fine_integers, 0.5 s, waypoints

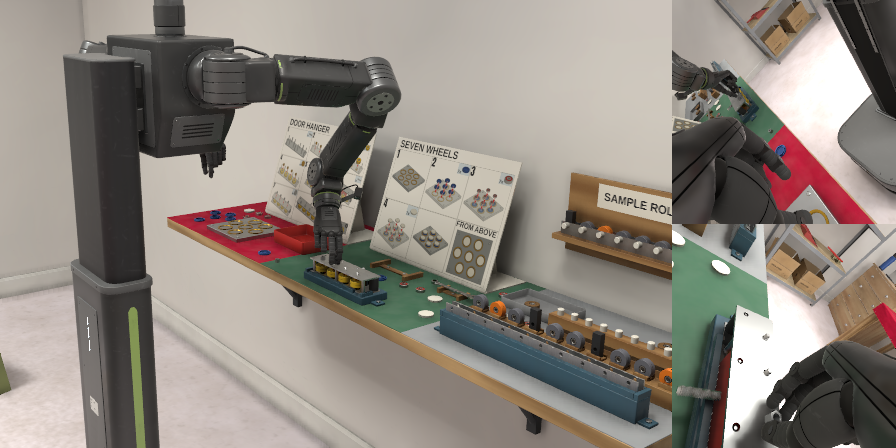R 346 -178 69, 0 0 -100, -51 -86 0, 8, tips 12 29 105, 20 50 105, 5 48 105, -9 33 55, -18 33 50. L 313 358 180, 0 0 -100, 14 99 0, 18, tips 13 -18 104, 13 -61 106, 6 -37 62, -8 -34 55, -18 -33 50. Base. Camera -704 -1614 640, 57 78 -27, 81 -59 1
34634,-17759,6861,30274,-8380,-53,791,1233,2859,10495,2028,4991,10503,493,4829,10540,-858,3334,5525,-1828,3285,5000,31274,35751,18025,-2244,-31314,-5,1808,1269,-1810,10434,1262,-6077,10561,564,-3678,6225,-809,-3372,5516,-1755,-3290,5022,0,0,0

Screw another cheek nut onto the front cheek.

34578,-17799,6798,25631,-18122,-67,0,1308,3305,10404,1942,4453,10482,496,4321,10475,-867,3375,5447,-1787,3329,4967,31276,35756,18025,-2243,-31321,-52,1780,1288,-1791,10456,1246,-6047,10543,563,-3684,6241,-814,-3391,5440,-1736,-3290,5038,-1,4,1
